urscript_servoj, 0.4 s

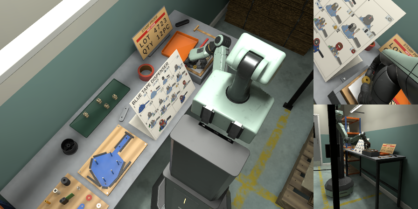R joints -26 28 83 38 -104 -74, 516 355 939, 0 0 -100, -37 93 0, 7, tips 22 37 128, 24 75 130, 8 52 89, -13 48 79. Torso joints 707. Base. Camera -448 -61 2296, 40 30 -87, 56 -83 -2
servoj([-0.4604, 0.4898, 1.4499, 0.6684, -1.8147, -1.2861])
rq_move(239)
set_thumb([0.022, 0.037, 0.128])
set_index([0.024, 0.075, 0.130])
set_middle([0.008, 0.052, 0.089])
set_ring([-0.013, 0.048, 0.079])
set_torso([0.707])
set_base([0.000, 0.000, 0.0000])

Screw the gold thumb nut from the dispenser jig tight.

servoj([-0.4956, 0.3074, 1.7375, 0.4510, -1.5652, -0.6975])
rq_move(255)
set_thumb([0.023, 0.046, 0.125])
set_index([0.025, 0.067, 0.127])
set_middle([0.008, 0.052, 0.082])
set_ring([-0.014, 0.049, 0.073])
set_base([0.000, 0.000, -0.0002])
